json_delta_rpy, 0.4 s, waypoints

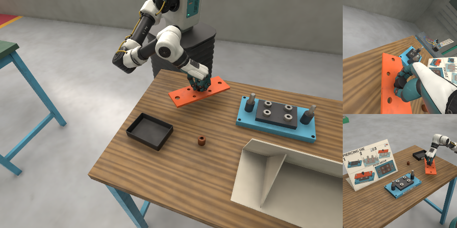R 483 -330 86, 5 1 -100, 71 70 4, 14, tips 15 32 124, 25 63 125, 5 59 125, -10 42 56, -22 41 52. Base. Camera 937 -792 637, -56 38 -74, 63 78 -7

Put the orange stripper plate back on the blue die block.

{"arm": {"position": {"x": 60.9, "y": 32.2, "z": 65.0}, "rotation": {"roll": 0.3, "pitch": -0.1, "yaw": -9.8}, "grip": 0.00, "thumb": {"thumb_x": 1.9, "thumb_y": 20.8, "thumb_z": -7.7}, "index": {"index_x": -2.0, "index_y": -10.0, "index_z": -4.0}, "middle": {"middle_x": -0.1, "middle_y": -8.2, "middle_z": -3.9}, "ring": {"ring_x": 0.1, "ring_y": 1.8, "ring_z": -0.9}, "little": {"little_x": 0.1, "little_y": 0.8, "little_z": -0.9}}, "base": {"forward": -0.1, "left": -0.1, "turn_left": 0.0}}
